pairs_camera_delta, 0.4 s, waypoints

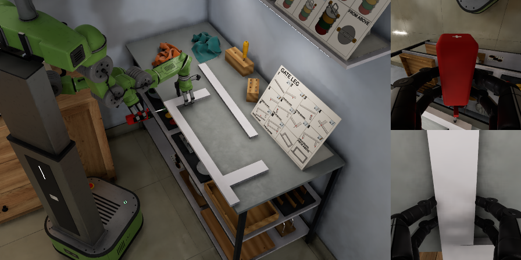R -54 -166 2140, 2 67 74, 44 66 -61, 52, tips 19 -34 145, 18 34 145, -18 35 145, -18 -34 145. L -284 -69 2053, 36 77 52, -41 -37 83, 34, tips 18 25 145, 18 -26 144, -18 -25 144, -18 25 145. Base. Camera 1463, -1 -68 -73

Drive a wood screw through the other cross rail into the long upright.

R: position x=-9 y=+10 z=+3 rotation rx=-0.8 ry=-0.5 rz=+0.4 grip=-14 thumb thumb_x=-2 thumb_y=+49 thumb_z=-26 index index_x=+0 index_y=-64 index_z=-44 middle middle_x=+0 middle_y=-64 middle_z=-44 ring ring_x=+0 ring_y=+63 ring_z=-44 | L: position x=+12 y=-9 z=-1 rotation rx=+1.1 ry=+0.6 rz=-0.7 grip=-15 thumb thumb_x=+0 thumb_y=-45 thumb_z=-29 index index_x=+0 index_y=+59 index_z=-47 middle middle_x=+0 middle_y=+58 middle_z=-46 ring ring_x=+0 ring_y=-59 ring_z=-47 | base forward=+0 left=+0 turn_left=+0.0
